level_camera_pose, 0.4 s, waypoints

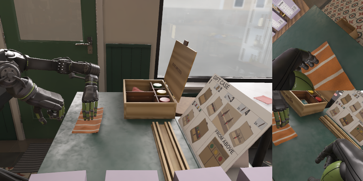R -269 364 595, -9 98 16, 87 0 49, 19, tips 15 23 124, 15 71 126, 6 44 74, -10 41 66, -22 39 59. L -224 508 904, 0 100 -1, -6 1 100, 81, tips 15 0 125, 21 -95 126, 4 -95 125, -12 -95 122, -28 -96 107. Base. Camera 1347, 1 38 92, 100 -4 0
R433591399491598516587500549019t500500500i500500500m500500500r500500500l500500500 L444627476500600499494501600081t500500500i500500500m500500500r500500500l500500500 B500500500

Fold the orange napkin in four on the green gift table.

Rt500499500l501500500 L444630476500600499494501600080t500501500i501501500m500501500
